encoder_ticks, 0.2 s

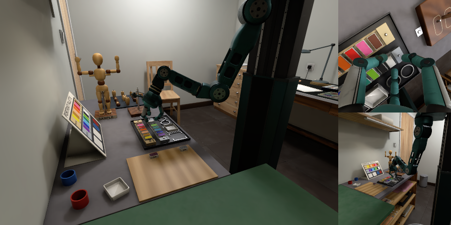R joints 40 12 102 18 -85 117, 407 -290 842, -6 -34 -94, -94 -31 17, 38, tips 0 -28 153, 24 14 152, -24 14 152. Torso joints 685. Base. Camera 795 501 1215, -50 -78 -37, -84 54 -1
2506,2188,3212,2254,1075,3380,38,0,-28,153,24,14,152,-24,14,152,685,0,0,2048

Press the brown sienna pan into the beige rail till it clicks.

2506,2188,3214,2254,1074,3380,39,0,-28,153,24,14,152,-25,14,152,685,0,0,2048
